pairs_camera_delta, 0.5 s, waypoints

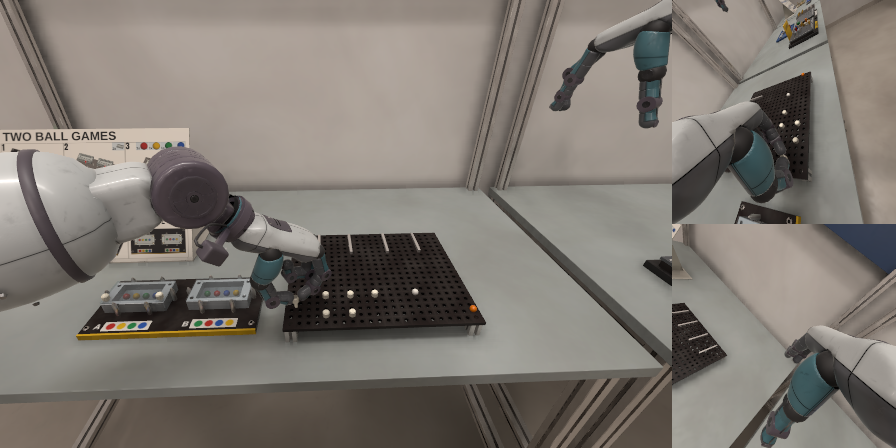R 455 -199 540, 0 86 52, -39 -48 79, 119, tips 21 -14 152, 30 130 154, 6 130 155. L -67 124 522, 0 86 51, -86 27 -44, 0, tips 24 -44 133, 27 -70 136, 9 -55 82. Base. Head -23 31. Camera 1246, 0 -86 -52

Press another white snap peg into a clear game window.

R: position x=+0 y=+0 z=+0 thumb thumb_x=+0 thumb_y=+0 thumb_z=+0 | L: position x=-97 y=-28 z=+18 rotation rx=-0.1 ry=+3.3 rz=+2.0 thumb thumb_x=+1 thumb_y=-4 thumb_z=-2 index index_x=+1 index_y=+5 index_z=-3 middle middle_x=+0 middle_y=-1 middle_z=-2 | base forward=+0 left=+0 turn_left=+0.0
